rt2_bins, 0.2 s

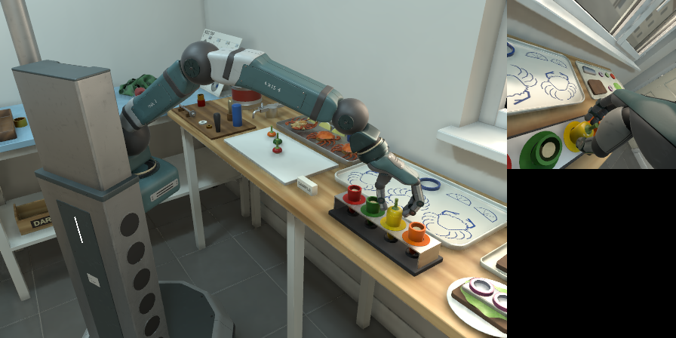R 167 -715 99, 0 0 -100, 13 -99 0, 32, tips 15 22 124, 24 69 125, 6 69 125. Base. Camera -632 -863 605, 74 48 -46, 53 -85 -4

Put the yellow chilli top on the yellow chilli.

0 129 129 132 128 128 128 133 128 125 128 128 131 128 128 132 128 128 128 128
